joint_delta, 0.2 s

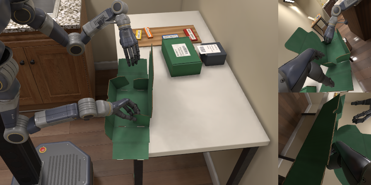R joints 8 -2 -9 104 24 -45 -90, 528 -162 43, 71 -30 -63, 42 91 4, 0, tips 10 40 124, 23 51 125, 5 53 124, -12 54 122, -27 50 110. L joints 13 44 -10 81 53 -106 -66, 530 122 159, 11 -10 -99, -11 99 -11, 95, tips 15 8 124, 21 -102 126, 4 -102 126, -13 -102 121, -28 -102 104. Torso joints 655. Base. Camera 456 -930 973, 9 70 -71, 99 -12 0

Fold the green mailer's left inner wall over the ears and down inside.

R500503500492499495504500t509534482i496482491m499494497r501495498l500500500 L606515483445580483395500t500501500i500500500m500500500r500500500l500500501
